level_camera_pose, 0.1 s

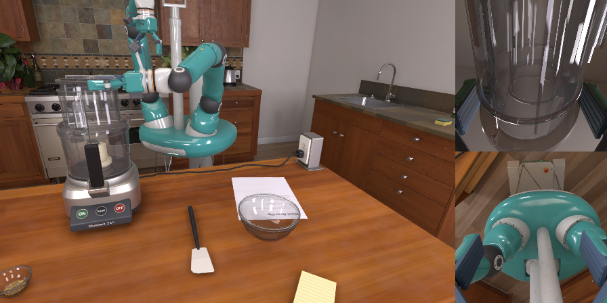R -322 41 1152, 0 100 0, -90 0 44, 96. L -363 103 740, -98 3 -20, 20 1 -98, 96. Camera 493, 1 37 93, 100 -3 0
R420510538500600500410500544096 L409526435402503480520501402096

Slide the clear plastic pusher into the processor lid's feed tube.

L409526435402502480520501402096
